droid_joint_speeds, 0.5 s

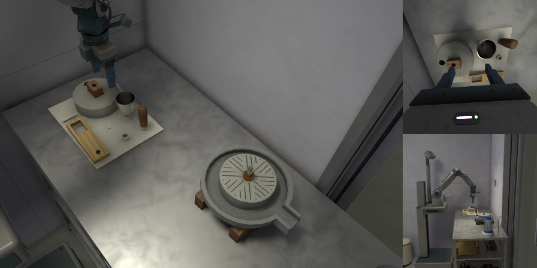R joints -5 38 24 101 -21 46 38, 538 199 151, -1 -1 -100, 2 -100 1, 72. Torso joints 587. Base. Camera 235 -525 807, 45 46 -77, 76 -64 6

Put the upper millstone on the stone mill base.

[-0.23, 0.15, -0.07, -0.06, -0.05, -0.09, 0.20, 0.35, 0.000, 0.000, 0.000, 0.000]
